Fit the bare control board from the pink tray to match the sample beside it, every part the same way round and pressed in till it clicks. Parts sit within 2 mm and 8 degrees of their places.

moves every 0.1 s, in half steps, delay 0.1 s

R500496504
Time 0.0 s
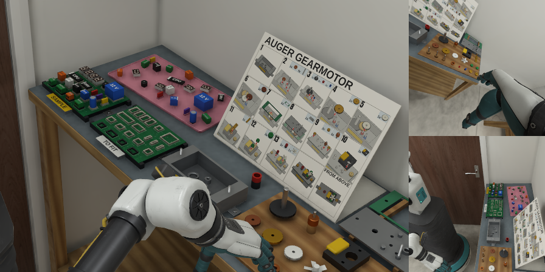C535 R525709446500600500590500544096t515488623i521606624m504606625r487607622l472604602e449677376

R500492504
R499478503e503528512
R499462503e509546523
R500446504e511536528
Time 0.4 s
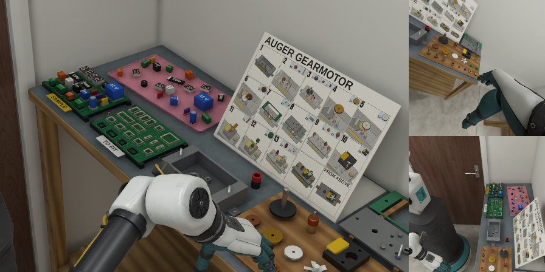C535 R525704446500600500590500544096t515488623i521606624m504606625r487607622l472604602e450681378

R500446504e511514528
R500444504e508492521
R500448504e503480516
R499452503e502474513
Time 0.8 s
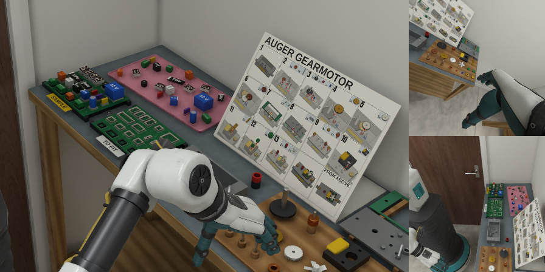C535 R525694446500600500590500544096t515488623i521606624m504606625r487607622l472604602e452682383

R499456503e500470509
R501458502e499468507
R500458504e498466505
R500462504e496462502
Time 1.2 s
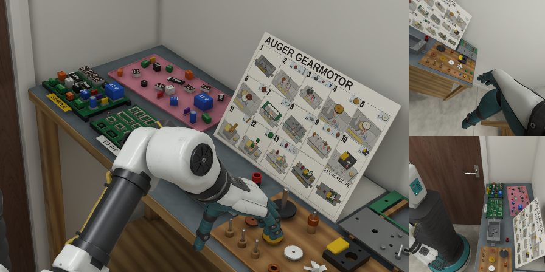C535 R525685446500600500590500544096t515488623i521606624m504606625r487607622l472604602e453676386

R500474504e494468496
Re494482496
hold
hold
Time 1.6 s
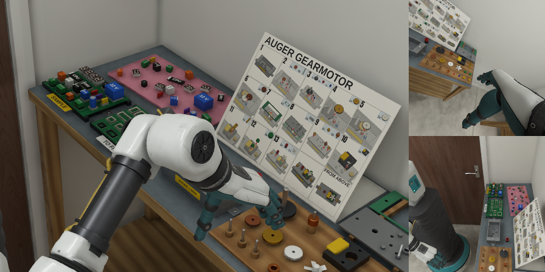C535 R525683446500600500590500544096t515488623i521606624m504606625r487607622l472604602e452673386

hold
hold
hold
Ri499500500m500495500r500499500
Ri497500500m500471496r500482501l500495503
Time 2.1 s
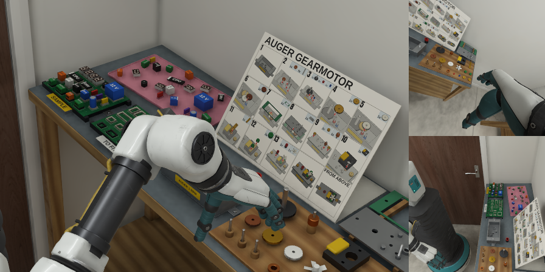C535 R525682446500600500590500544096t515488623i521606624m504605625r487606622l472604602e452673386

Ri495500500m501447477r501452490l503467506
Ri495500500m502448460r502438461l507440489
Rm502469456r502457449l507443460
Rm501489472r501483462l502471455
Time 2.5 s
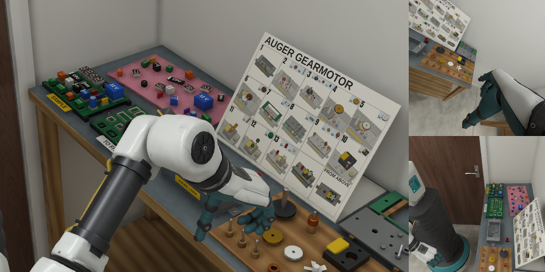C535 R525682446500600500590500544073t515488623i515605624m506546587r489542586l478544591e452673386

Rr501498481
Rm500499496l500501489
Rr500500495l501500495
R498498505m500500499
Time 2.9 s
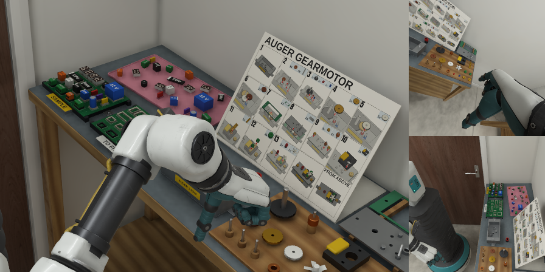C535 R525682446500600500590500544072t515488623i515605624m506543574r490540567l478539561e452673386

R494506510498494501500r500500499
R481524520497484504500
R466546536494470505500
R450566548493458508500
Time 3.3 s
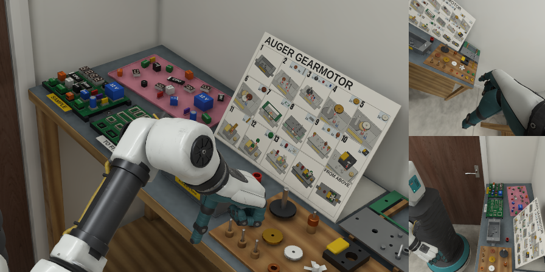C535 R521688449498600498585503553072t515488623i515605624m506543574r490540566l479539559e451676387

R435580560493448508500
R423586566494440507500
R414586570498436505500
R408578568502434504500
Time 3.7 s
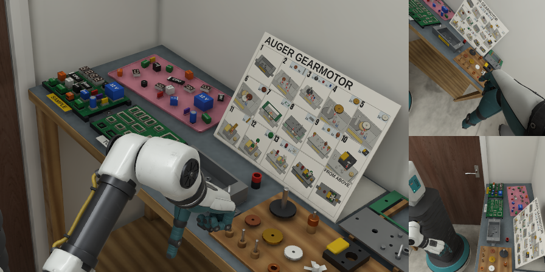C535 R507705461495600492557509582072t515488623i515605624m506543574r490540566l479539559e446692395

R407568564507436501500
R412556557508442498500
R422544550510450498500
R437532541510462498500
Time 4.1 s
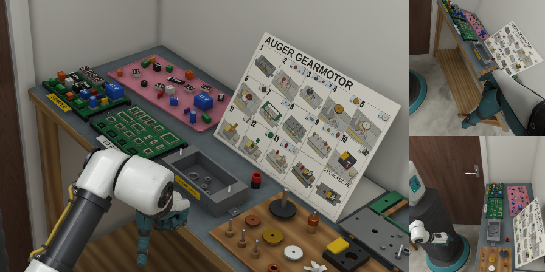C535 R489718472498600496519504598072t515488623i515605624m506543574r490540566l479539559e435704403

R458518529508474498500
R475508517505486497500
R491502509502494499500
hold
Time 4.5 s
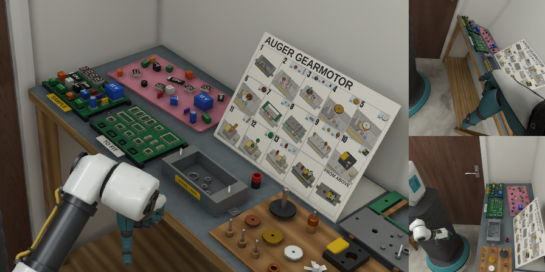C535 R483720476500600500507500600072t515488623i515605624m506543574r490540566l479539559e431708405

hold
R499496503
hold
hold
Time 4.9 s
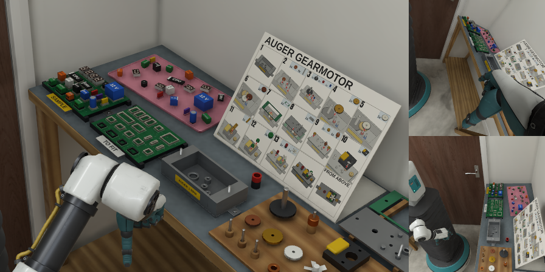C535 R483720476500600500507500600072t515488623i515605624m506543574r490540566l479539559e431708405

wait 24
R487508504500508500500
R472520507500518500500t500505502i500490502
R453536509500530500500t500512502i500483502
R442544512499538498500t500511501i500484501
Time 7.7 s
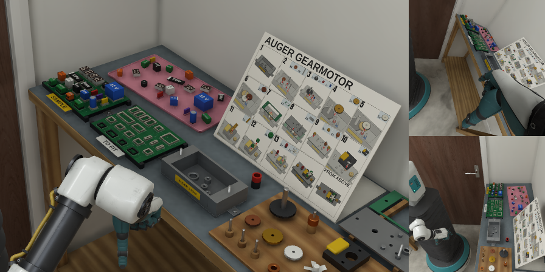C535 R480723476500600500515500599066t515490624i515599625m506543574r490540566l479539559e422713408

R443542510499538498500t500512500i500489500
R453534509498532501500t500509500i500489500
R471522505498520501500t500511500i500488500
R488512503498510501500t500511500i500489500
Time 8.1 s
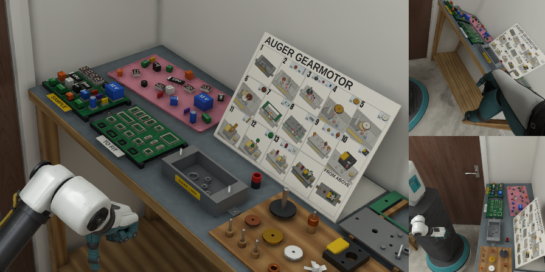C535 R469731478500600500538500592042t515505625i515582626m506543574r490540566l479539559e399721426

Rt500510500i500488500
Rt500509500i500494500
Rt500509500i500494500
Rt500510500i500496500
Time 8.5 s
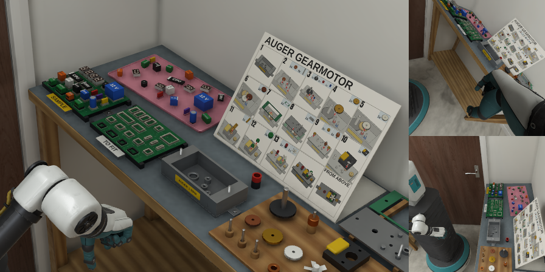C535 R468733477500600500541500591024t515517625i515570626m506543574r490540566l479539559e398721427

Rt500503499i500493499
R498496505t501519495i503478493m500500498r500500498l500500498
R500496509t500505499i500494499m500501500r500500499l501500500
Rt501519494i502485494m500500498r500501498l500500499
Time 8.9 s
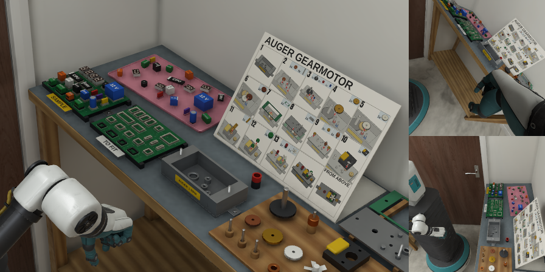C535 R468732478500600500541500591003t516531623i517555622m506543573r490540565l479539558e398722429

Rt499494502i498512503m500500501r500500501l500500501
Rm500500501
hold
hold
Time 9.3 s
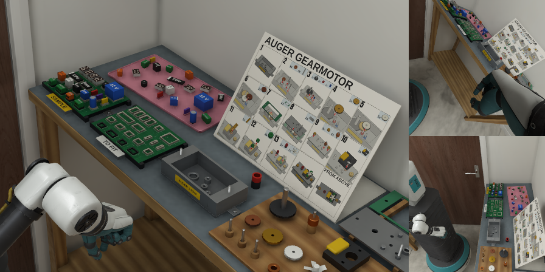C535 R468732478500600500541500591009t515530624i516563625m506544574r490540566l479539559e398722429

B501500502
B503501507
B506502516
B509504525
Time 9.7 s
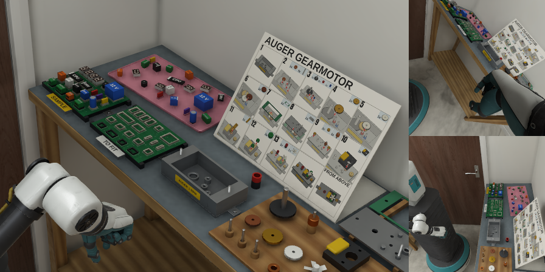C535 R469732480500600500539500592012t515527624i515565625m506544574r490540566l478539559e399722431

B512505534
B515506542
B519508550
B521509556
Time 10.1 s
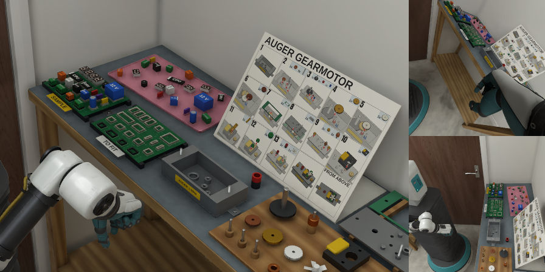C535 R473732493500600500530500595012t515527624i515565625m506544574r490540566l478539559e410722438

B523510564
B525511570
B527512575
B529513579
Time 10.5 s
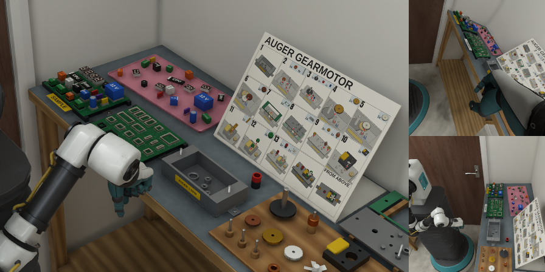C535 R476732518500600500511500599012t515527624i515565625m506544574r490540566l478539559e425722454

B530513582
B531514585
B531514586
B531515587
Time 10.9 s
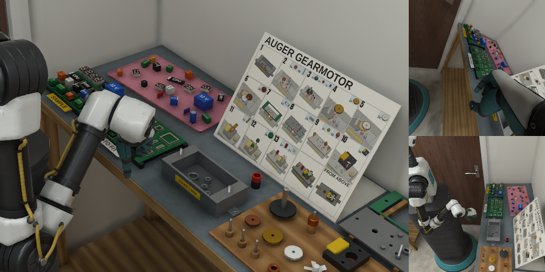C535 R474732551500600500488500599012t515527624i515565625m506544574r490540566l478539559e439722476

B531515587
B531514585
B530513583
B529513580
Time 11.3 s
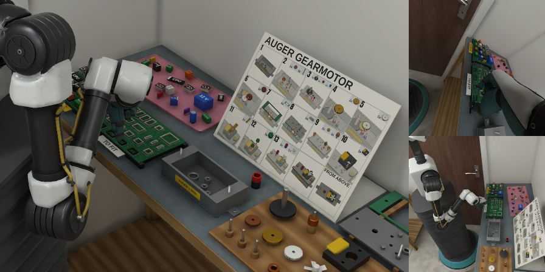C535 R463732583500600500463500593012t515527624i515565625m506544574r490540566l478539559e448722502

B527513576
B526512572
B524510567
B522509562
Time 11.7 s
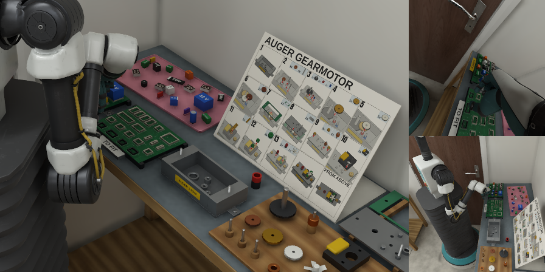C535 R447732608500600499444501583012t515527624i515565625m506544574r490540566l478539559e450722525

B520508554
B517507546
R496496497 B514506539
B511505531
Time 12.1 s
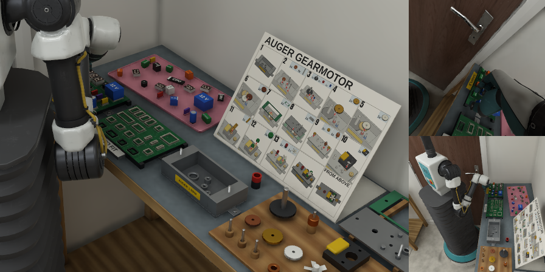C535 R433732624500600499433500574012t515527624i515565625m506544574r490540566l478539559e449722540

B508503522
B505502513
hold
hold
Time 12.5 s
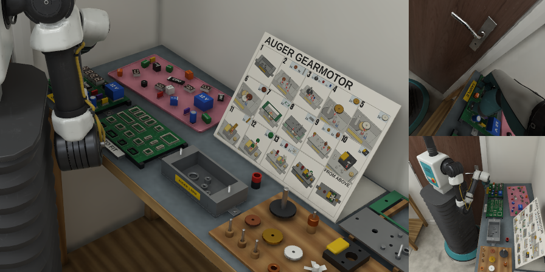C535 R427732628500600499428500570012t515527624i515565625m506544574r490540566l478539559e448722545

hold
hold
hold
hold
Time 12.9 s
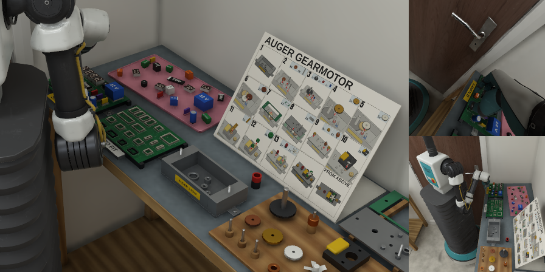C535 R427732628500600500428500570012t515527624i515565625m506544574r490540566l478539559e448722545

R509494509500508500500
R526488517500518500500
R553488528500534500500
R576494539500548500500
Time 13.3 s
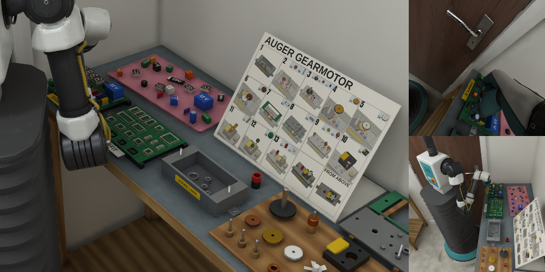C535 R431731630500600500435500576012t515527624i515565625m506544574r490540566l478539559e460719545

R596498547500560500500
R605498552502568499500
R608498550502572499500
R609498548502574499500
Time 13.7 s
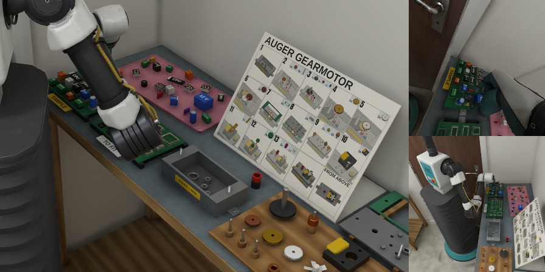C535 R451731640500600500472500596012t515527624i515565625m506544574r490540566l478539559e486706546

R610496545501576497500
R612498544499578498500
R615498541499580498500
R615498536501580497500
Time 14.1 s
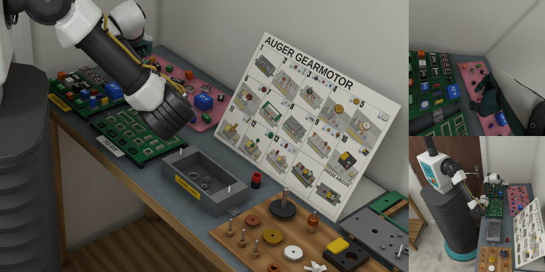C535 R474731649499600499524501597012t515527624i515565625m506544574r490540566l478539559e497697552

R615498532501580497500
R612498526501582497500
R610498523499582498500
R606504518499580498500
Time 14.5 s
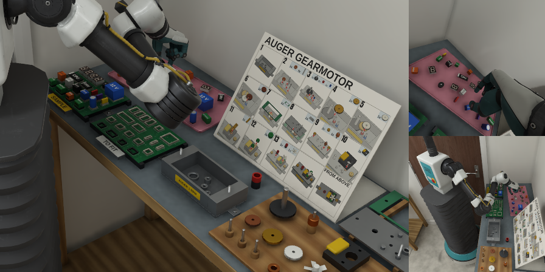C535 R497730655500600500572500569012t515527624i515565625m506544574r490540566l478539559e495698561

R606516514499580498500
R604530510499580498500
R596550505500576500500
R582566501500568500500
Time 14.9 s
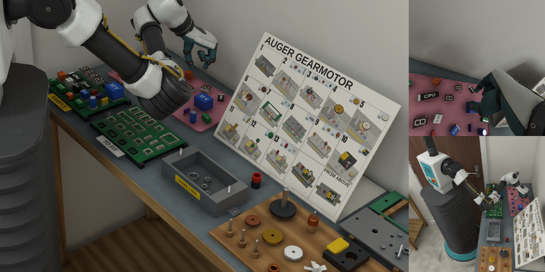C535 R520734659500600500598500521012t515527624i515565625m506544574r490540566l478539559e489701575

R561572498499550498500
R534564497497532499500
R512546497497516499500
R499528498
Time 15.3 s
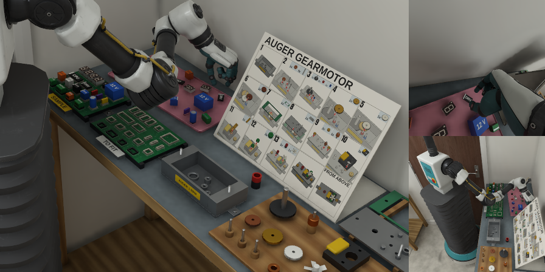C535 R532748659500600500599500489012t515527624i515565625m506544574r490540566l478539559e483703583

R496512497
hold
hold
hold
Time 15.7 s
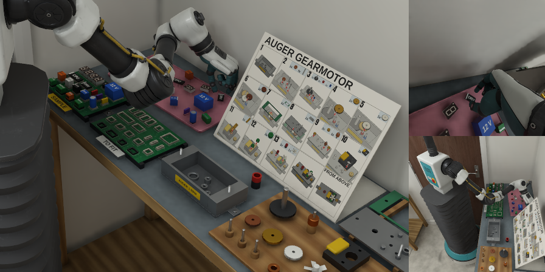C535 R532751658500600499599500488012t515527624i515565625m506544574r490540566l478539559e482704584

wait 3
R499496498
hold
hold
R499506498
R496514497
R496520497
R497518499
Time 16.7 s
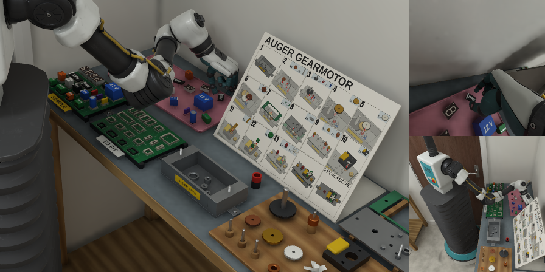C535 R532753658500600499599500488012t515527624i515565625m506544574r490540566l478539559e481704584

R497514499
R497508499
hold
hold
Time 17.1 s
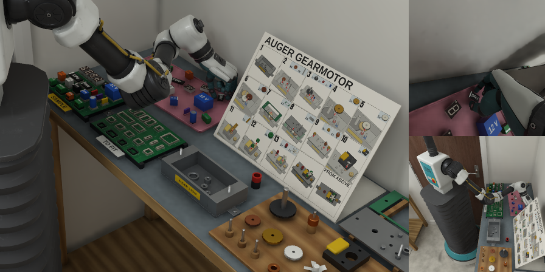C535 R532756658500600500599500488012t515527624i515565625m506544574r490540566l478539559e480705584

R499500498t500505500i500497500
hold
Ri500496500
R499500498500500500500t500506500i500496501
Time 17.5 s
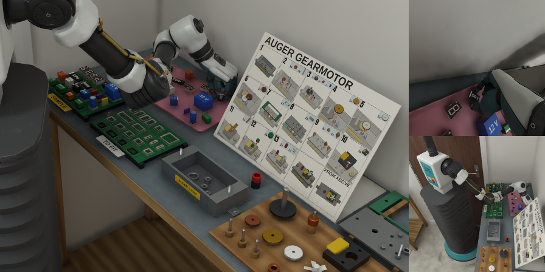C535 R531756658500600500599500488010t515528625i515562625m506544574r490540566l478539559e480705584

Rt500506500
Rt501507499i501495500
Rt501504499
Rt501508497i501493497m500500498r500501498l500500499
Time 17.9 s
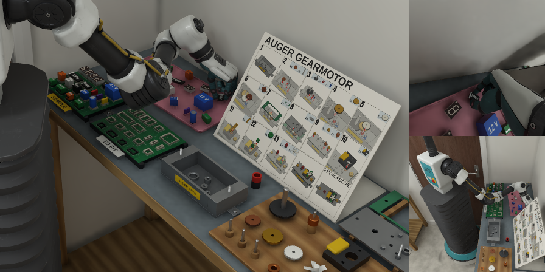C535 R532756658500600500599500488006t515531625i516559626m506544574r490540566l478539559e480705584

Rt501509497m500500497r500500497l501500497
Rt501510498i501492498m500500497
Rt501509498i501492498m500500497r500500497l501501497
Rm500500497r500500497
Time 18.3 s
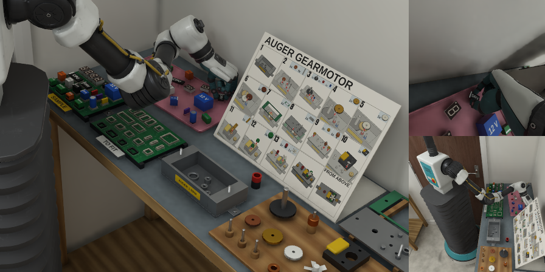C535 R532756658500600500599500488005t515532625i516559626m506544571r490540563l479539556e480705584

Rm500500497l500500498
Rm500500497r500501497l500500498
hold
Rm500500497l500501499
hold
